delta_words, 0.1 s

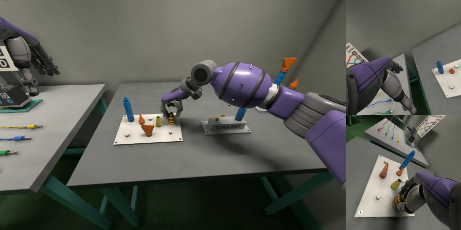R -5 350 415, 0 100 0, -94 0 35, 18, tips 15 30 124, 24 64 125, 6 63 125, -10 40 60. L -316 136 301, 0 100 0, 30 0 -95, 96, tips 15 12 123, 21 -106 124, 4 -106 125, -13 -107 122. Camera 398, 0 64 77, 100 0 0

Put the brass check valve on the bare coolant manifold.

R up 3 close 15t501516495i499494498m500492497r500500498 L right 0
